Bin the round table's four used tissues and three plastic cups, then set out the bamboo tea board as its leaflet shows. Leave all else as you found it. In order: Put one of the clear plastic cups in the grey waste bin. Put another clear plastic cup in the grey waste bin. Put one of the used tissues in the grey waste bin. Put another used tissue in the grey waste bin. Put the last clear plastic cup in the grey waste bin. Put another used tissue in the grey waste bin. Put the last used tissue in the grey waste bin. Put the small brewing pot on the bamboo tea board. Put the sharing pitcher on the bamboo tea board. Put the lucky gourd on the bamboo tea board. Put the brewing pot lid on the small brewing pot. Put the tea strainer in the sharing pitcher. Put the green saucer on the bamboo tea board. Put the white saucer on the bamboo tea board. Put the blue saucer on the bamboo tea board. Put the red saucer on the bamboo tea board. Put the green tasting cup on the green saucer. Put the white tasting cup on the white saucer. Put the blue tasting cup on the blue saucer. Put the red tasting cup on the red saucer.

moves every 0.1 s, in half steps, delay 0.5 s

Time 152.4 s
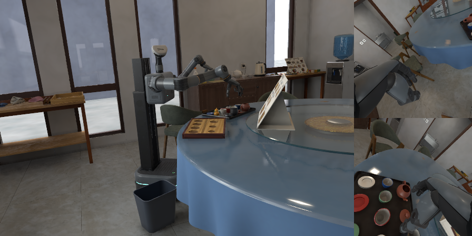C513 R603573740500600499597500524085t517496623i528597625m506598625r487540566e502540688 L579550907500600500402500517022t517472623i525434625m506434624r487460567e491564918

R498464499e498460499 L500462500e500460500
R501476498e498476499 L500476500e500476500
R500492500
hold
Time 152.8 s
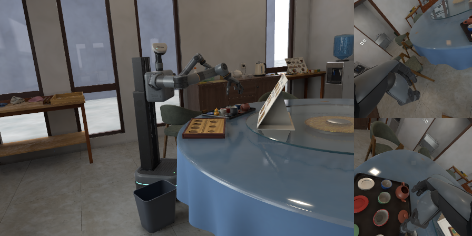C513 R603567740500600499597500524085t517496623i528597625m506598625r487540566e502534688 L578544906500600500402500517022t517472623i525434625m506434624r487460567e491558918

R500500500
hold
hold
R516510507502518501500
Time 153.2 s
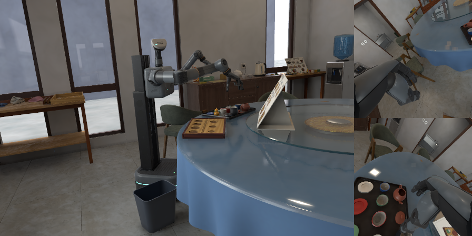C513 R603562740500600500597500524085t517496623i528597625m506598625r487540566e502528688 L578539906500600500402500517022t517472623i525434625m506434624r487460567e491552918

R537524515502536501500
R554542522500544500500
R561556525499548497500
R562570528497550497500
R560576532497550497500
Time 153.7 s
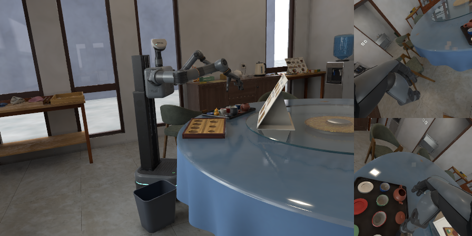C513 R603562740500600500597500524085t517496623i528597625m506598625r487540566e502528688 L578539907500600500402500517022t517472623i525434625m506434624r487460567e491552918

R551570532499548497500
R540560529501544498500
R527546519500534500500
R517536506500522500500
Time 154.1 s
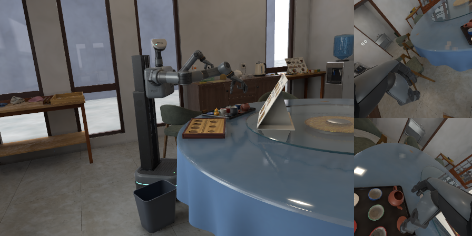C513 R615572745500600500599500489085t517496623i528597625m506598625r487540566e514534702 L579539907500600500401500517022t517472623i525434625m506434624r487460567e491552918

R509518500
hold
hold
hold
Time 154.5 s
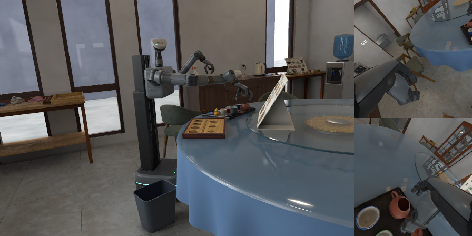C513 R625587751500600500590500456085t517496623i528597625m506598625r487540566e522539720 L579539907500600500401500517022t517472623i525434625m506434624r487460567e491552918

R501516503
R502532505e502506510
R501538507
R500532504
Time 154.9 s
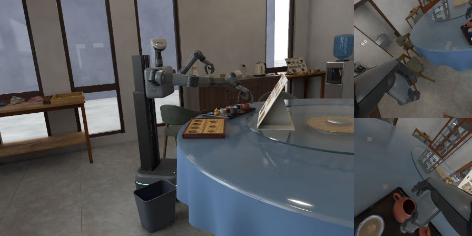C513 R627590752500600500587500451085t517496623i528597625m506598625r487540566e523540723 L578539907500600500401500517022t517472623i525434625m506434624r487460567e491552918

R499528502
R499518502t500503500i500497500m500497500
R499510502t500506500i500495500m500495500
Ri500495500m500495500
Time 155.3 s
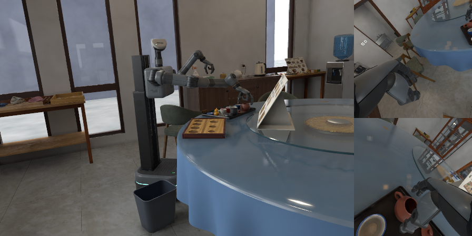C513 R627594752500600500587500451085t517496623i528597625m506598625r487540566e523541724 L579539907500600500402500517022t517472623i525434625m506434624r487460567e491552918

Rt500505500i500495500m500495500
Rt500505500i500495500m500495500
Rt500505500i500495500m500495500
Rt500505500i500495500m500495500
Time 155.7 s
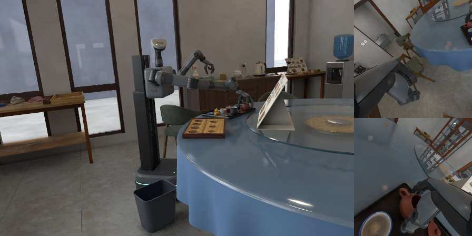C513 R627600753500600500587500451082t517497624i528595625m506596625r487540566e523544725 L579539907500600500402500517022t517472623i525434625m506434624r487460567e491552918

Rt500500501i500495500m500501500
Rt500503500i500499500m500499500
Rt500508500i500498500m500497500r500500499
Rt501514499i500496500m500494499r500500497
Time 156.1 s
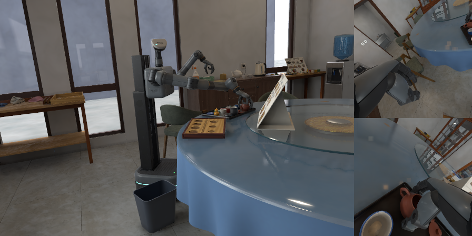C513 R627600753500600500587500451069t517504624i527589625m506590625r487540566e523544725 L579539907500600500402500517022t517472623i525434625m506434624r487460567e491552918

Ri500494500
R501496498t500513500i499493500m500493499r500500497
R499478497t500512500r500500497
R495456496r500500497
R485444484r500500497
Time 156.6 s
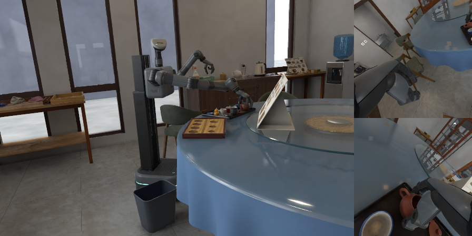C513 R627600753500600500587500451066t517506624i527587625m506589625r487540566e523544725 L578539907500600500402500517022t517472623i525434625m506434624r487460567e491552918

R474440466500496500500
R459442446500494500500r500501497e471476414
R444446429500492500500e456476399
R431454414501488503500e438480390
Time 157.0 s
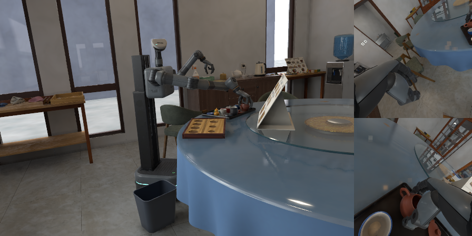C513 R627597752500600500587500451065t516506624i527586625m506589624r487540562e523542724 L579539907500600500402500517022t517472623i525434625m506434624r487460567e491552918

R422464405501484503500t501512500r500501499
R419480402499480502500
R417494401499478502500
R416506398501476503500e388488417
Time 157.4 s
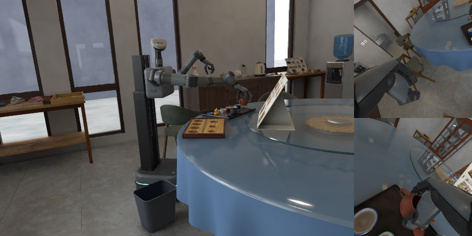C513 R622586746501600500588499453065t516506624i527586625m506589624r487541559e519538712 L579539907500600500401500517022t517472623i525434625m506434624r487460567e491552918

R416516400502474501500e387476429
R417520401500472500500
R416520400499474502500
R417518403501476503500
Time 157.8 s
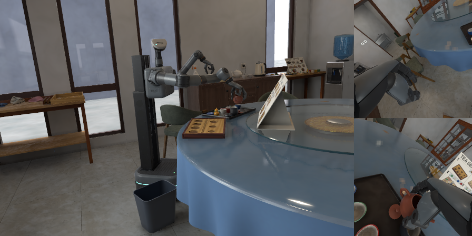C513 R603578724501600500594499465065t516506624i527586625m506589624r487542557e497535684 L579539906500600500402500517022t517472623i525434625m506434624r487460567e491552918

R418516404501478503500
R420514405500482500500
R427512410500486500500
R435512420499490502500
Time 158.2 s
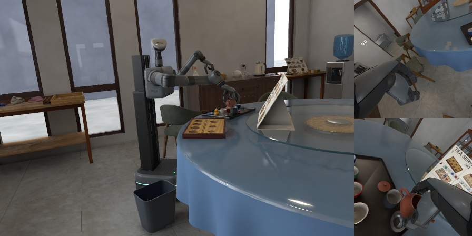C513 R585582702501600500599499484065t516506624i527586625m506589624r487542557e472530671 L578539906500600500402500517022t517472623i525434625m506434624r487460567e491552918

R444512431499494502500
R451514443502496501500
R460512453
R471510463499498502500
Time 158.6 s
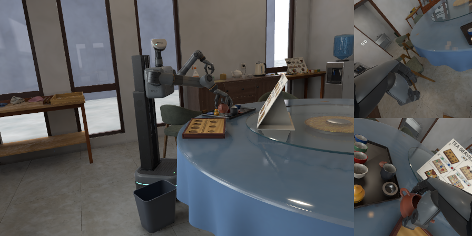C513 R567585681501600500600499499065t516506624i527586625m506589624r487542557e452521669 L578539906500600500402500517022t517472623i525434625m506434624r487460567e491552918

R479510473
R489504486
hold
hold
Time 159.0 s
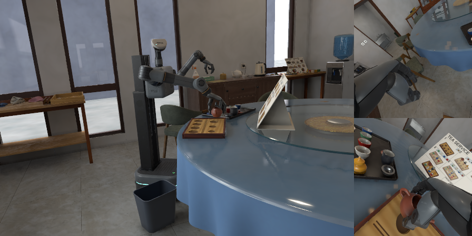C513 R555588667501600501600499504065t516506624i527586625m506589624r487542557e444516670 L578539906500600500402500517022t517472623i525434625m506434624r487460567e491552918

hold
R500500500
hold
R500506504
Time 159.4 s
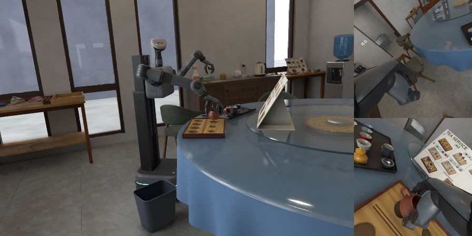C513 R551590662500600500600500505065t516506624i527586625m506589624r487542557e443515671 L578539906500600500402500517022t517472623i525434625m506434624r487460567e491552918

R503516512
R504522515
R504524511
R502520505
R501516503
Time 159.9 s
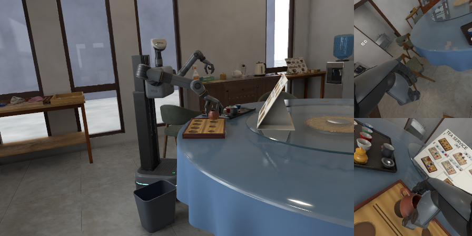C513 R551590662500600500600500505065t516506624i527586625m506589624r487542557e443515671 L578539906500600500402500517022t517472623i525434625m506434624r487460567e491552918

R500510500t501506500i500497500m500497500
Rt501500500i500499500m500499500
Rt500499500i500501500m500501500
Rt500499500i500502500m500502500
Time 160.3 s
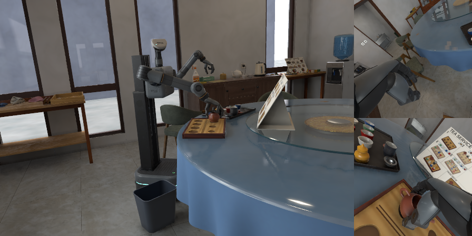C513 R552596664500600500600500505065t516506624i527586625m506589624r487542557e444517670 L579539906500600500402500517022t517472623i525434625m506434624r487460567e491552918

Rt499499500i500503500m500503500
Rt500498500i500503500m500503500
Rt500495500i501506500m500504500r500499504
Rr500498506
Rr500498506
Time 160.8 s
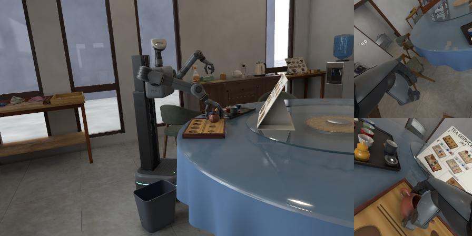C513 R552597665500600500600500505069t517504623i527588625m506591624r487542557e444518670 L578539906500600500402500517022t517472623i525434625m506434624r487460567e491552918

Rr500499505
R500488500r500500504
R500466500
R501448503
R505440509500502500500
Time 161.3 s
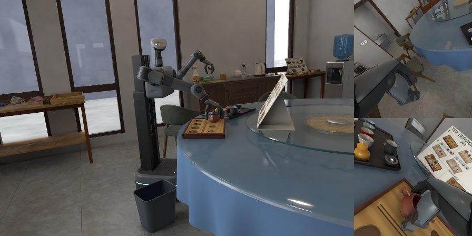C513 R552597665500600500600500505079t517499623i528594625m506595624r487540562e444518670 L578539907500600500402500517022t517472623i525434625m506434624r487460567e491552918

R514442522500504500500t500506500i499495500m500495500
R528448539500508500500
R546460558500512500500t500502500i500499500m500499500
R564474577500514500500t500506500i500497500m500497500r500500499e552526491
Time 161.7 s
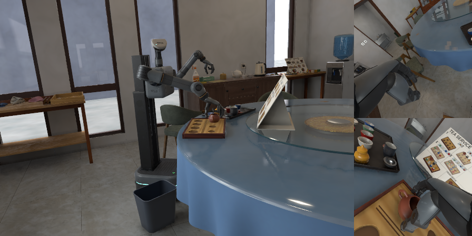C513 R552591665500600500600500505079t517499623i528594625m506595624r487540566e443515671 L578539906500600500402500517022t517472623i525434625m506434624r487460567e491552918

R575490591500512500500t500501500i500499500m500498500r500500501e572538491
R582506601500508500500r500500501e589550497
R585518602500506500500
R584518600501504498500
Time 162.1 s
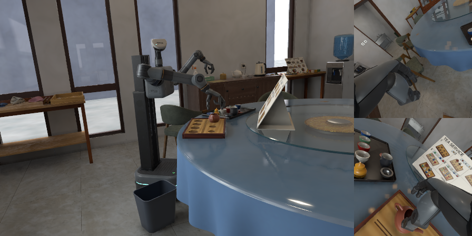C513 R558579673500600500600500499070t517503623i528590625m506591624r487540566e445515670 L578538906500600500402500517022t517472623i525434625m506434624r487460567e491552918

R578516590501506498500
R568514582501508498500
R556516569499508497500
R543520555
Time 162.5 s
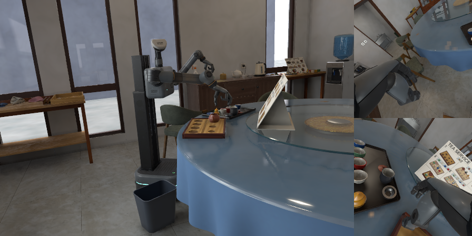C513 R576580694499600500600501492067t517505623i527589625m506589624r487540567e465526670 L578539906500600500402500517022t517472623i525434625m506434624r487460567e492552918

R531524543500502500500
R521522531
R512516521
hold
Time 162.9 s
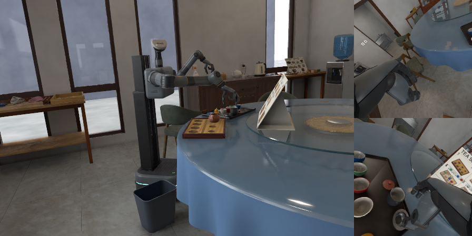C513 R590583710500600501599500487068t517505623i527589625m506589624r487540567e481533674 L578539907500600500401500517022t517472623i525434625m506434624r487460567e492552918

hold
hold
R500500500
R500502500
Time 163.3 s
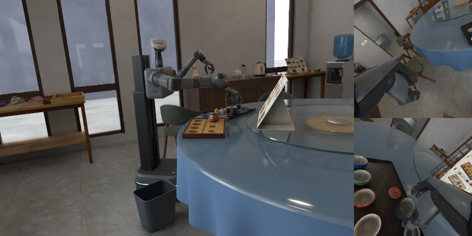C513 R597588719499600500599501485068t517505623i527589625m506589624r487540567e491539680 L579539907500600500401500517022t517472623i525434625m506434624r487460567e492552918

R501516498e499502502
R499530497e497506501
R499532497e497512501
R498528499t500503500i500497500m500497500e499514502
R500512500t500505500i500495500m500495500e500502500
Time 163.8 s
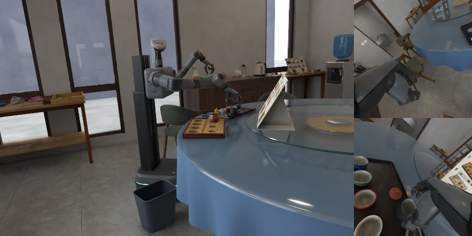C513 R597588720500600500599500485068t517505623i527589625m506589624r487540567e491539680 L578539906500600500402500517022t517472623i525434625m506434624r487460567e492552918

Rt500505500i500495500m500495500
Rt500505500i500495500m500495500
Rt500505500i500495500m500495500
Rt500504500i500495500m500495500
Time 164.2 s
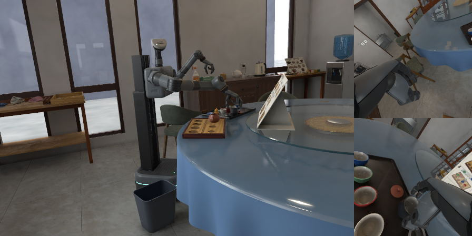C513 R597593719500600500599500485068t517505623i527589625m506589624r487540567e491540681 L578539906500600500402500517022t517472623i525434625m506434624r487460567e491552918

Rt500504500i500495500m500495500
Rt500501500i500499500m500499500
Rt500505500i500499500m500499500r500500499
Rt501511499i500497499m500497499r500500497
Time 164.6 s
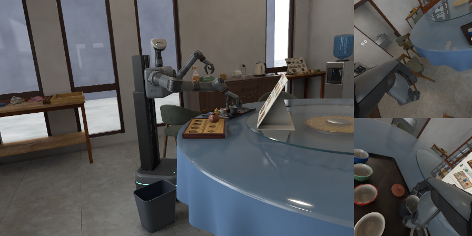C513 R597595719500600500599500485055t517511623i527583625m506583624r487540567e491541681 L578539907500600500402500517022t517472623i525434625m506434624r487460567e491552918

R500496500t501513499i500495500m500495499
R499476502500502500500t501511499r500500497
R496452498t500512499i499493500m500493499r500500497
R488432488500508500500r500500497
R477422474500518500500r500500497
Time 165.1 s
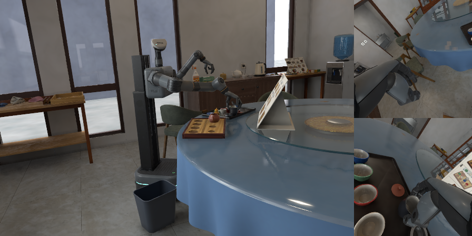C513 R597595719500600500599500485051t517512624i527580625m506580625r487540566e491541681 L578539907500600500402500517022t517472623i525434625m506434624r487460567e491552918

R465418451500530500500
R453422430500538500500t501512499r500500497
R442430414500544500500e444458473
R435442405500546500500e440456477
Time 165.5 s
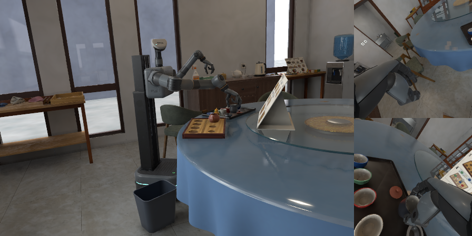C513 R596588719500600500599500484049t517514624i527580625m506580625r487540562e491539680 L579539907500600500402500517022t517472623i525434625m506434624r487460567e491552918

R427458399499544502500r500501499e426462475
R419474393499540502500e415464479
R416492390500536500500
R418508390499536502500t502513499r500501499
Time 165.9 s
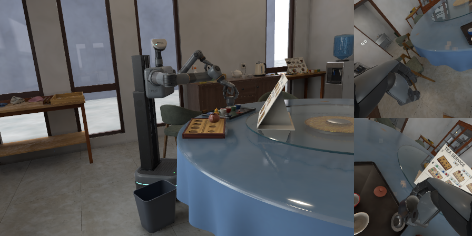C513 R586569704500600500590500457049t516513624i526579625m506580625r487540558e481529674 L579539907500600500402500517022t517472623i525434625m506434624r487460567e491552918

R427512386499538502500
R439514382500542500500
R449518380500546500500
R458524384499544502500
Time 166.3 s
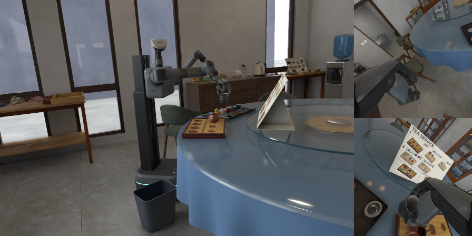C513 R571563685501600500575500434049t516513624i526579625m506580625r487541558e468522670 L579539907500600500402500517022t517472623i525434625m506434624r487460567e491552918

R465534398499538502500
R471544419500528500500
R475552443498518499500
R479552460497510501500
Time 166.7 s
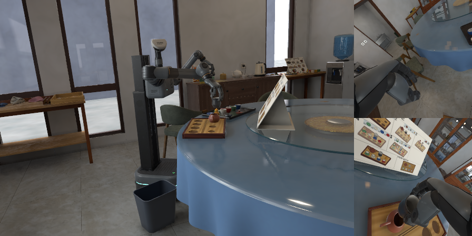C513 R555567656501600501548500412049t517514624i526579625m506580625r487542557e450517670 L578539907500600500402500517022t517472623i525434625m506434624r487460567e491552918

R485544476499506502500e498502499
R491534485
R496516494
hold
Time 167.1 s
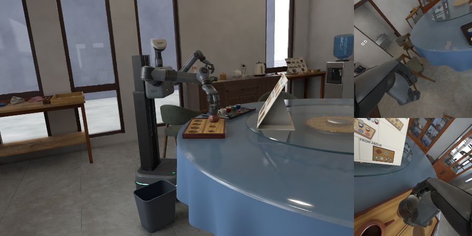C513 R548576638500600501528501404049t517514624i526579625m506580625r487542557e449519670 L579539906500600500402500517022t517472623i525434625m506434624r487460567e491552918

R500498500
hold
hold
hold
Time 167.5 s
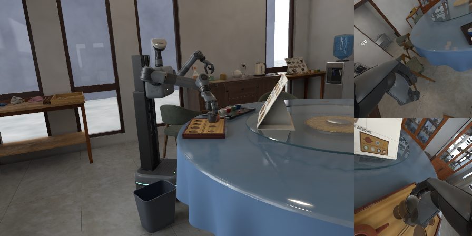C513 R546584634499600501525501403049t517514624i526579625m506580625r487542557e449519669 L578539906500600500401500517022t517472623i525434625m506434624r487460567e491552918

hold
R501496503
hold
R500498500
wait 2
R504512502
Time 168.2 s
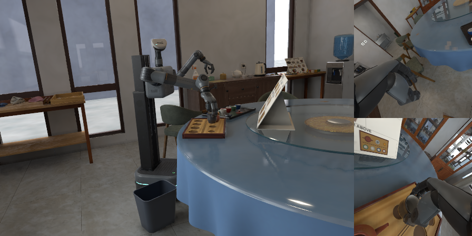C513 R546583634500600500525500403049t517514624i526579625m506580625r487542557e449519669 L578539906500600500402500517022t517472623i525434625m506434624r487460567e491552918

R506526501
R506530501
R504526502
R502518501
R500512500t500509499i500495499m500495499r500501500
R500506500t500503500i500498500m500498500
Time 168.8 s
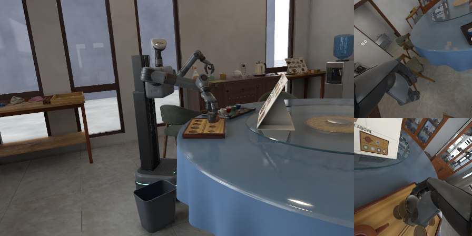C513 R546585634500600500525500403049t517514624i526579625m506580625r487542557e450521669 L578539907500600500402500517022t517472623i525434625m506434624r487460567e491552918

Rt500499500i500501500m500501500r500499500
Rt500499500i500502500r500499500
Rt500499500i500502500m500502500
Rt500498500i500502500m500503500
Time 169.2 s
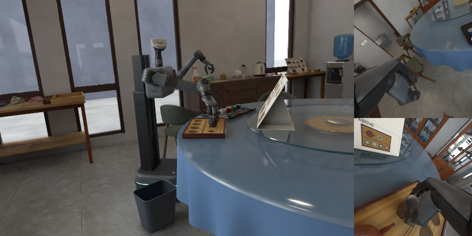C513 R547590634499600500525500403049t517514624i526579625m506580625r487542557e451523669 L578539906500600500402500517022t517472623i525434625m506434624r487460567e491552918

Rt500495500i500505500m500505500r500500502
Rt500496500m500503500r500499505
Rt500498500i500502500m500502500r500499505
Rr500499506
